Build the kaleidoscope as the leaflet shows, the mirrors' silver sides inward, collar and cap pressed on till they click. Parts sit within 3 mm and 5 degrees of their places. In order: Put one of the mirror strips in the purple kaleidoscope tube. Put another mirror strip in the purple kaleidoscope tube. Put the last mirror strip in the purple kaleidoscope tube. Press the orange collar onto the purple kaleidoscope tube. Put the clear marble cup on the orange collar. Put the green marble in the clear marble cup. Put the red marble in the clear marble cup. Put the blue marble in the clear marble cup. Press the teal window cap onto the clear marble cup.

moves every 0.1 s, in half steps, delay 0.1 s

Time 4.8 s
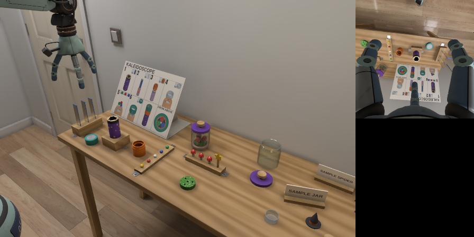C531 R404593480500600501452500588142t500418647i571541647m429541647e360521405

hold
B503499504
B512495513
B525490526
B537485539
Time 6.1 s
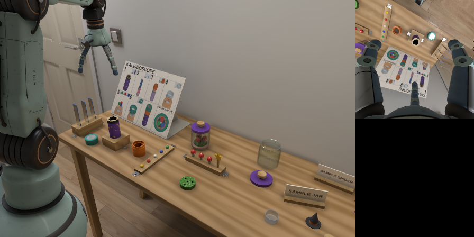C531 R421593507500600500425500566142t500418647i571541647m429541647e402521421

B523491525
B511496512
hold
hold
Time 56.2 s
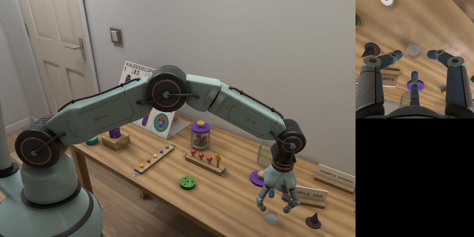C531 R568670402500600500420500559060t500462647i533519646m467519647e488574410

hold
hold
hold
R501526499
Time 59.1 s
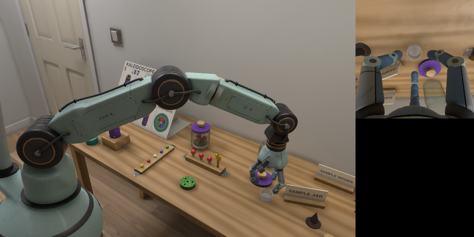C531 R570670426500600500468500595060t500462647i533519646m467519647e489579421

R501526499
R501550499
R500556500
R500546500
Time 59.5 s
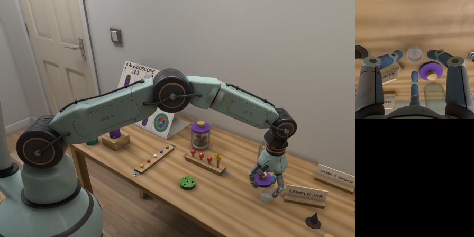C531 R571675425500600500468500595060t500462647i533519646m467519647e490582421

R500526500
hold
hold
hold
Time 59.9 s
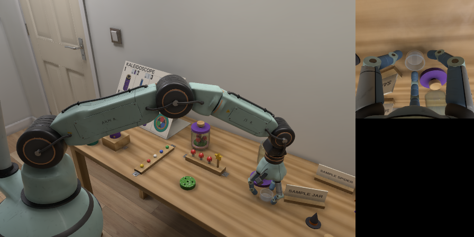C531 R571682425500600500468500595060t500462647i533519646m467519647e491585421

R500500500
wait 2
Rt500505500i496498500m505497500
hold
Rt500505500i496498500
Rt500505500i496498500m505497500
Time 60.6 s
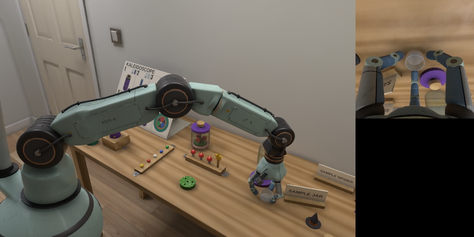C531 R571682425500600500468500595052t500466647i530518646m471517647e491585421

Rt500505500i496498500m505497500
Rt500505500i496498500m505497500
Rt500505500i496497500m505497500
Rt500501500m501500500
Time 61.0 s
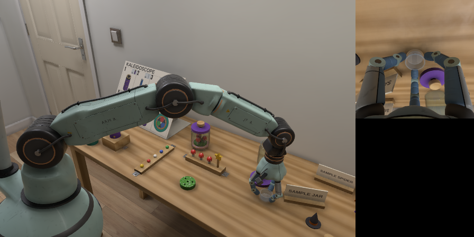C531 R571682425500600500468500595042t500471647i526516646m476514647e491585421

Rt500503499i498498499m504498498
Rt500507497i493496497m509495496
Rt500511496i488493495m513492494
Rt500511496i487493495m513492494
R500486500t500511496i487492495m514491494
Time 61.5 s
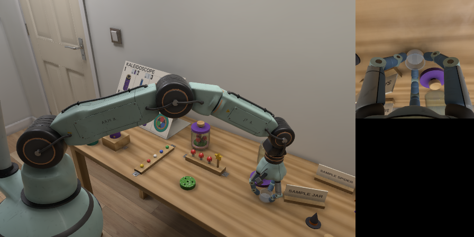C531 R571682425500600500468500595040t500472646i526515646m477514646e491585421

R500458500i487493495
R495426503
R485400508m513491495
R468390517
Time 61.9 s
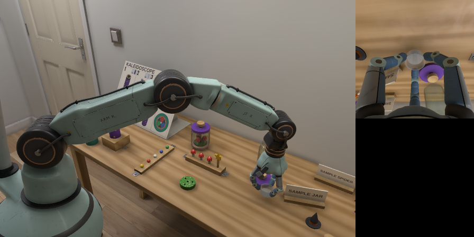C531 R570673426500600500468500595039t500473646i525515646m477514646e489580421

R449392530
R430410542500498500500
R411428551
R400448558500498503500
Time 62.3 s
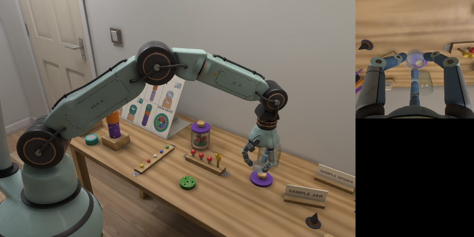C531 R560651432501600500468500595039t500473646i525515646m477513646e478559424

R391466561500498503500
R391478561
R390482562499498501500
R389484564500496503500
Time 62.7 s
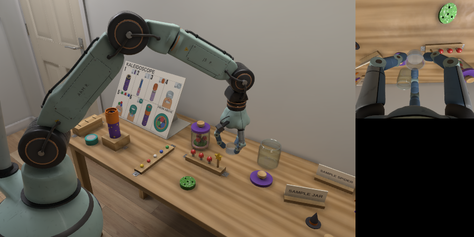C531 R538643445501600500467500594039t500473646i525515646m477513646e461542429

R390484562
R393484562501498501500
R390484562500498500500
R389484564499498501500
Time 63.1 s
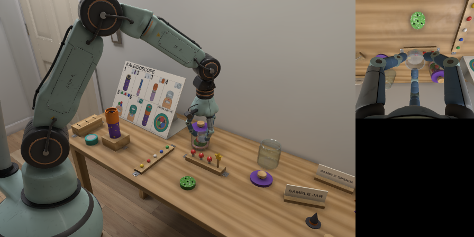C531 R514639458501600500465500594039t500473646i525515646m477513646e444532432

R389484564500498503500
R389484564
R389484564501498501500
R389484564500496503500
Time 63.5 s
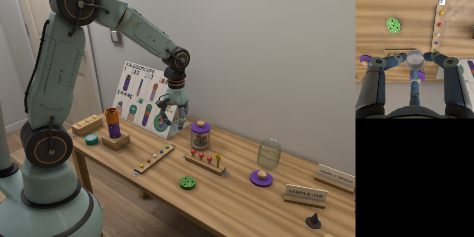C531 R490636472501600500464500593039t500473646i525515646m477513646e429525432

R390484565
R391484564501498501500
R390484565501498501500
R390484565
